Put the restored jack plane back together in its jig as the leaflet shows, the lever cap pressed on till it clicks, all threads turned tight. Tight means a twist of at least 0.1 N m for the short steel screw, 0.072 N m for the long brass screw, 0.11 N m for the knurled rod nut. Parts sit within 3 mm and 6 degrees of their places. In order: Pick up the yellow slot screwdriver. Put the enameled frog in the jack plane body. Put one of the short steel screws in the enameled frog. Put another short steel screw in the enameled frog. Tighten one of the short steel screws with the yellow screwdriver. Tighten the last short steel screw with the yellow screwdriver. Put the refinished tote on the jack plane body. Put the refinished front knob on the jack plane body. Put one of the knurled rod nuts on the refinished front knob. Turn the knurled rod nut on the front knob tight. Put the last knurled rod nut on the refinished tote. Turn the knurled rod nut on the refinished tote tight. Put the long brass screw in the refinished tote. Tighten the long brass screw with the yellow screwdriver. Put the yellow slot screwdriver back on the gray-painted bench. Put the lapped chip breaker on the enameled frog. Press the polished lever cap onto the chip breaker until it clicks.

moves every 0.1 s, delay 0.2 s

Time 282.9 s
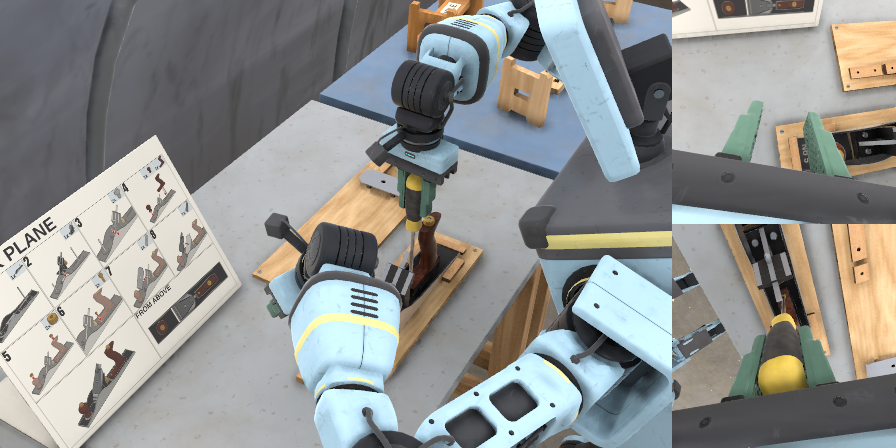C539 R531710513500600501415500552029e580659573 L481715466464581546578499562041e512681366

R499500500499441500500
R499500500500441500500e497510501
R500500499500441500500
R500500499500441500500
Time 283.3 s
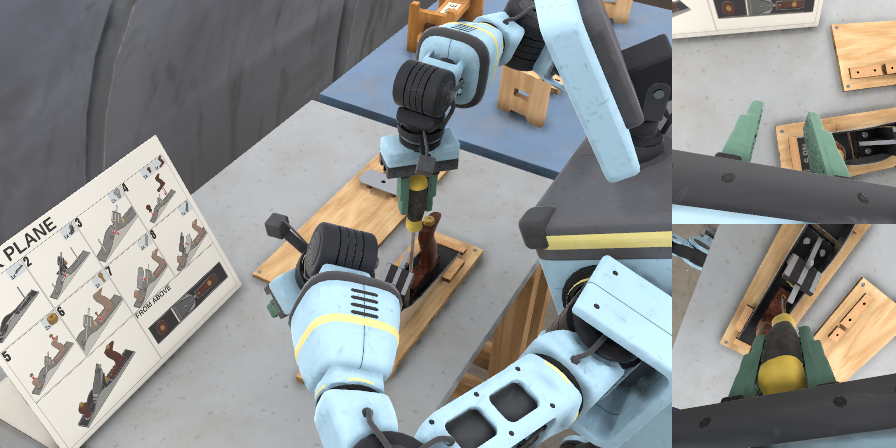C539 R531710513499600500406499466029e579665574 L481715466464581546578499562041e512681366

R500500500500441500500
R500500500500445500500e498506501
R500501500500466500500
R500502500500488500500
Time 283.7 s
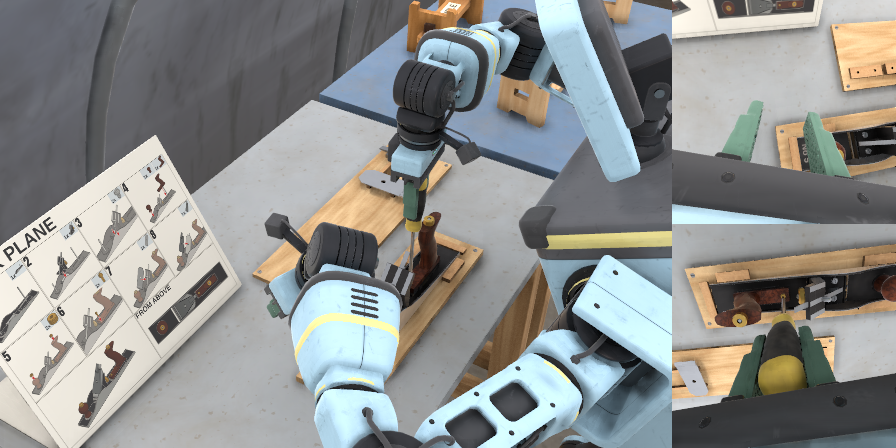C539 R531710513499600499467499405029e577670574 L481715466464581546578499562041e512681366

R500502499
R500504500
hold
hold
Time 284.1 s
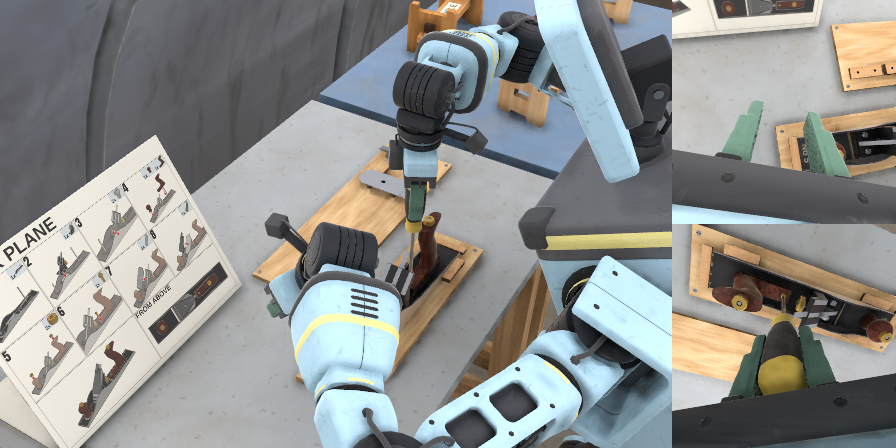C539 R531710513499600499498499400029e577670574 L481714466464581546578499562041e512681366

R500501500
hold
R500501500500504500500
R500501500500522500500
R500501500500541500500
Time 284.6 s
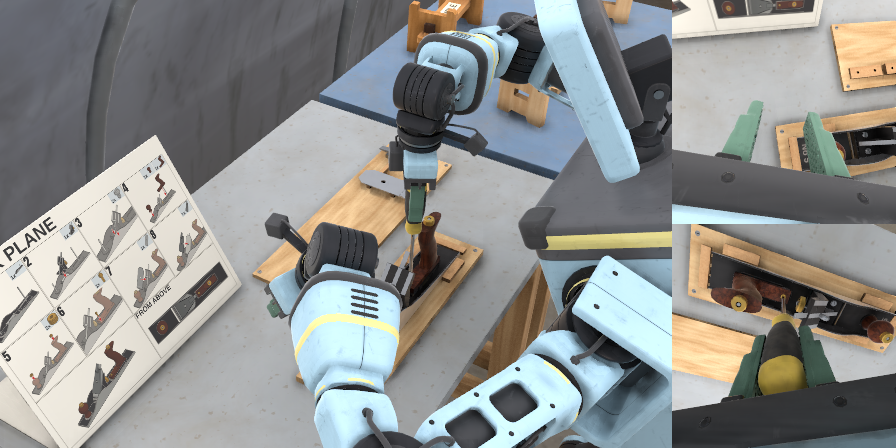C539 R531711513499600499497499400029e577671575 L481715466464581546578499562041e512681366

R500501500501550500500
R500501500500552500500
R500501501500553500500
R500501500500552500500e503489499
